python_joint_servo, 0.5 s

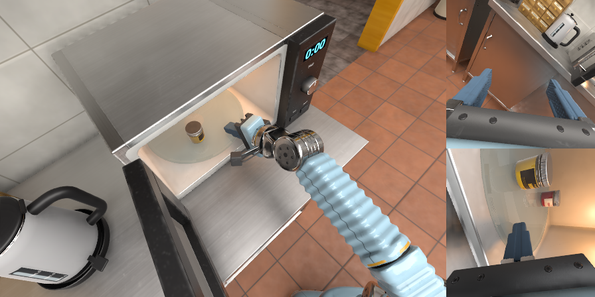R joints 118 -25 60 81 35 35 63, 488 -597 966, 68 -57 -46, 36 -28 89, 0. L joints 16 -47 -4 127 48 52 131, 320 261 937, 85 -47 -24, -34 -84 43, 94. Torso joints 234. Camera 416 -242 1448, 15 -51 -85, -99 -10 -12
right.servo_j([2.067, -0.439, 1.052, 1.406, 0.603, 0.610, 1.095])
right.gripper.move(0.000)
left.servo_j([0.277, -0.817, -0.071, 2.210, 0.842, 0.916, 2.291])
left.gripper.move(0.094)
torso.move(0.234)

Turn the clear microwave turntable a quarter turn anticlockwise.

right.servo_j([2.284, -0.382, 1.220, 1.295, 0.526, 0.611, 1.165])
left.servo_j([0.277, -0.817, -0.069, 2.209, 0.841, 0.916, 2.292])
